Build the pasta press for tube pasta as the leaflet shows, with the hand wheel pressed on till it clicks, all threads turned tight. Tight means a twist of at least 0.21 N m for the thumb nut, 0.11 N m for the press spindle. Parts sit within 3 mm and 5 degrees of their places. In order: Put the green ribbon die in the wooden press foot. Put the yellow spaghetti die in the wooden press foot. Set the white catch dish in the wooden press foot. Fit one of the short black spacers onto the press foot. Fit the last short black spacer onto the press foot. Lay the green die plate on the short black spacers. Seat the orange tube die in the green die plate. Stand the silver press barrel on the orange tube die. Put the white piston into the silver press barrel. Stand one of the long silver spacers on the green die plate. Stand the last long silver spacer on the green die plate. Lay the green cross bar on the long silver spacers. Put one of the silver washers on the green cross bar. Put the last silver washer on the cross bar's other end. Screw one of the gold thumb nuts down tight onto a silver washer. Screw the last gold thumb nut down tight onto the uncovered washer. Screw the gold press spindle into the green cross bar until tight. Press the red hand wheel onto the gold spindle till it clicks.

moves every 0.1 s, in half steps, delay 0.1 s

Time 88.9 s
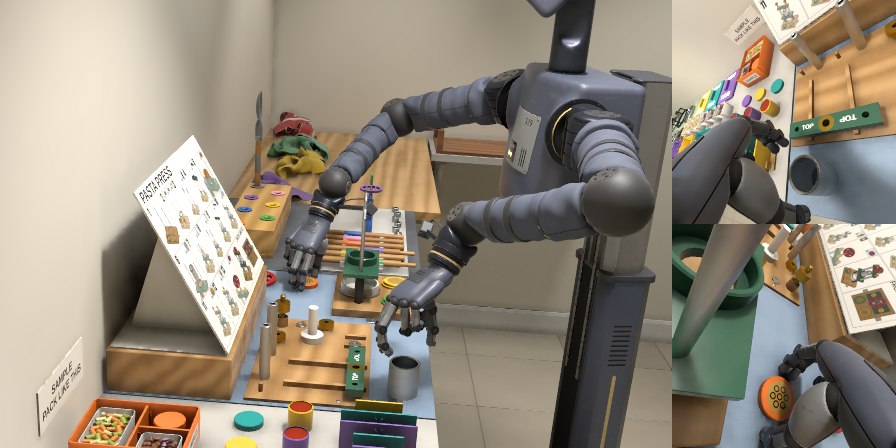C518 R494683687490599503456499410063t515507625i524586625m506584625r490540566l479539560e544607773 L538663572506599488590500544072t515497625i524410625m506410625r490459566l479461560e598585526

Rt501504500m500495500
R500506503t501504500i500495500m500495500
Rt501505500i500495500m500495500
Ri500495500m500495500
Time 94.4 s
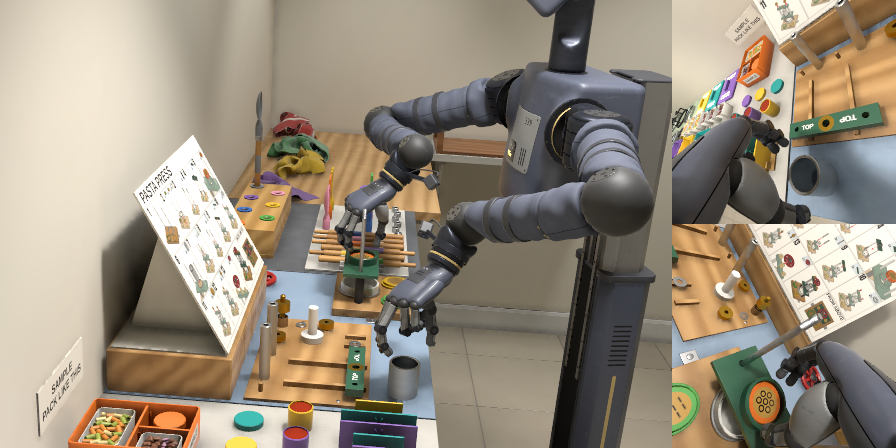C518 R521654671493599510411498455055t515508625i524578625m506578626r490542556l478542551e534609758 L538663572506599488590500544072t515497625i524410625m506410625r490459566l479461560e598584526

R483418502475490486500r500499504l501499503
R472420507473488482500l500500502
R458428518472486481500t500501500r500500502l500500502
R449438534472486481500
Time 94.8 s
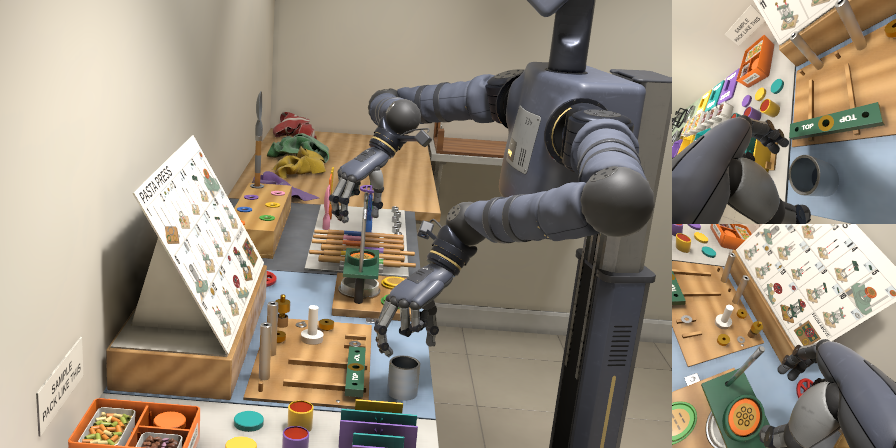C518 R518636671503600493414499449062t514507624i524585625m506585625r490540561l478540555e537599768 L538663572506599488590500544072t515497625i524410625m506410625r490459566l479461560e598584526

R447452553470488480500r500500502
R447462565470488480500r500500502l501500502
R451472574473486479500r500500502
R456478577473486479500r500500502
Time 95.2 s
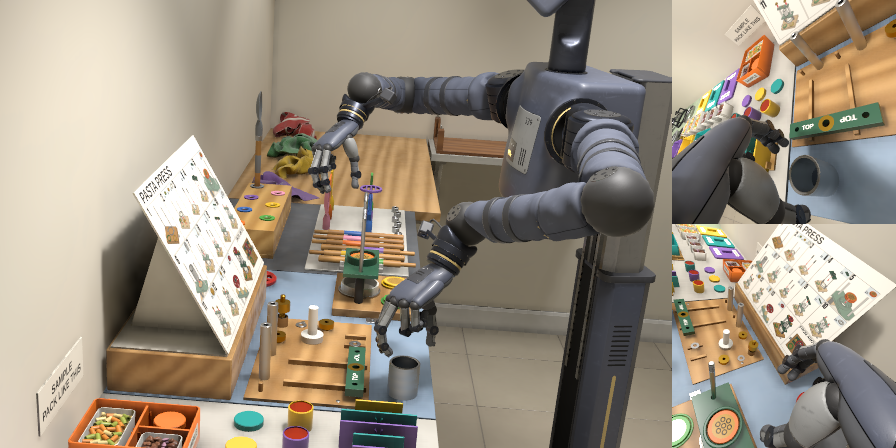C518 R507625681519594473419499441062t514508624i524585625m506585625r490540564l478540558e549594781 L538663572506599488590500544072t515497625i524410625m506410625r490459566l479461560e598584526

R459482577474488478500l500500501
R462486579475486476500
R468494578477486477500
R472502572477488480500
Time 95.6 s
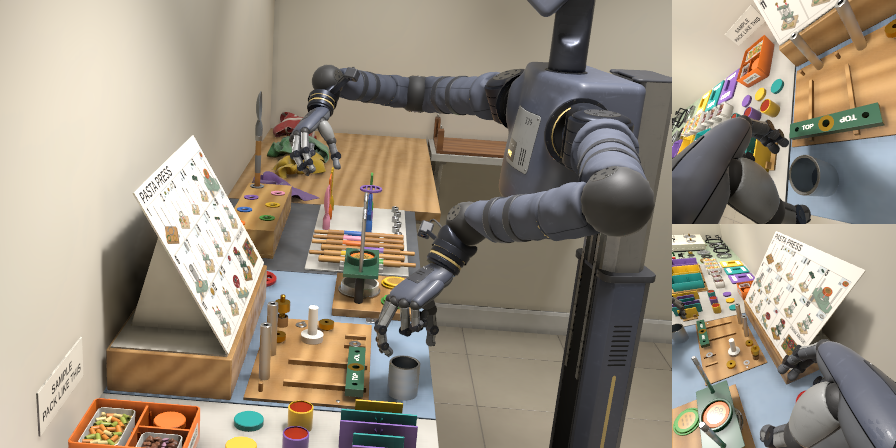C518 R498620698537583458426500433062t514508624i524585625m506585625r490540566l478539559e556595787 L538663572506599488590500544072t515497625i524410625m506410625r490459566l479461560e598584526

R481510551485492486500
R490518530495496494500
R496514512e500498500
hold
